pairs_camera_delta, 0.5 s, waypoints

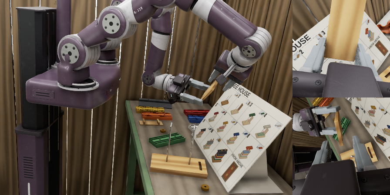R 237 -50 958, -18 40 90, 84 54 -7, 44. L 209 -9 1083, 84 32 -45, -52 74 -44, 57. Base. Camera 555, 9 -95 -31

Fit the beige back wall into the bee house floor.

R: position x=-1 y=-1 z=+0 rotation rx=+0.1 ry=+0.0 rz=+0.0 | L: position x=-1 y=-1 z=+0 rotation rx=+0.0 ry=+0.0 rz=-0.1 grip=-10 | base forward=+50 left=+26 turn_left=+0.0
